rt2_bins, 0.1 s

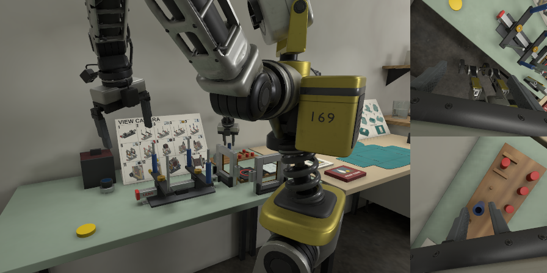R 501 -497 87, 12 -32 -94, -94 -35 0, 36. L 322 275 321, 13 -23 -97, -1 -97 23, 110. Base. Camera -161 613 450, 58 -78 -24, -80 -60 -1

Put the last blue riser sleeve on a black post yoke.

0 129 127 125 128 128 128 172 128 128 128 128 128 128 0 128 128 128
